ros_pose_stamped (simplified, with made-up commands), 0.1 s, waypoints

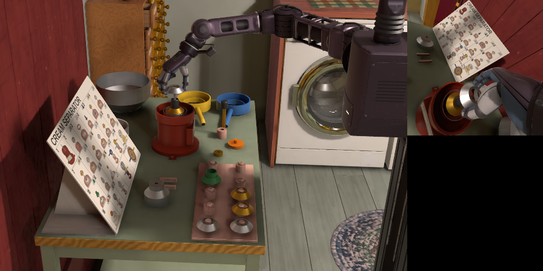R 582 -343 192, 1 1 -100, 86 50 1, 53, tips 12 7 105, 20 72 106, 5 72 105, -8 35 48, -18 35 43. Base. Camera 418 1341 892, 4 -89 -45, -100 -5 2
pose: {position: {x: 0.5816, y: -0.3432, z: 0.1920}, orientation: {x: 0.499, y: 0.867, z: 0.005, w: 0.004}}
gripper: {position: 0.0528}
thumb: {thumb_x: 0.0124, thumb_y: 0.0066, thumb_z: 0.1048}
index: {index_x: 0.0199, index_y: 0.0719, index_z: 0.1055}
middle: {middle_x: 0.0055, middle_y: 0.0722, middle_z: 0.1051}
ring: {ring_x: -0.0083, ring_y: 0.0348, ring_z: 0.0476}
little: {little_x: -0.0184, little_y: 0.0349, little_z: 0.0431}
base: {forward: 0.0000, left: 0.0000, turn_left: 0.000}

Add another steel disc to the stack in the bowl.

pose: {position: {x: 0.5808, y: -0.3435, z: 0.1754}, orientation: {x: 0.498, y: 0.867, z: 0.007, w: 0.004}}
gripper: {position: 0.0390}
thumb: {thumb_x: 0.0129, thumb_y: 0.0140, thumb_z: 0.1049}
index: {index_x: 0.0196, index_y: 0.0679, index_z: 0.1048}
middle: {middle_x: 0.0054, middle_y: 0.0686, middle_z: 0.1044}
ring: {ring_x: -0.0084, ring_y: 0.0344, ring_z: 0.0482}
little: {little_x: -0.0179, little_y: 0.0341, little_z: 0.0438}
base: {forward: 0.0001, left: 0.0003, turn_left: 0.000}
